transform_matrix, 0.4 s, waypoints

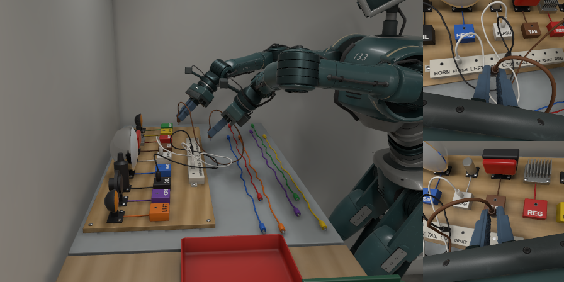R 630 -179 130, 65 29 -71, 42 -91 1, 11. L 520 3 129, 68 -18 -71, -26 -97 1, 11. Base. Camera 514 1242 494, 1 -95 -30, -100 -1 0
right matrix: 0.639 0.416 0.647 0.630 0.300 -0.909 0.288 -0.179 0.708 0.010 -0.706 0.130; gripper: 0.011
left matrix: 0.687 -0.256 0.680 0.520 -0.178 -0.967 -0.184 0.003 0.705 0.005 -0.710 0.129; gripper: 0.011
base: 0.000 0.000 0.000

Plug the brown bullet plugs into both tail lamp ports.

right matrix: 0.639 0.417 0.646 0.630 0.303 -0.909 0.287 -0.179 0.707 0.012 -0.707 0.129; gripper: 0.000
left matrix: 0.687 -0.257 0.680 0.520 -0.180 -0.966 -0.183 0.003 0.705 0.004 -0.710 0.129; gripper: 0.000
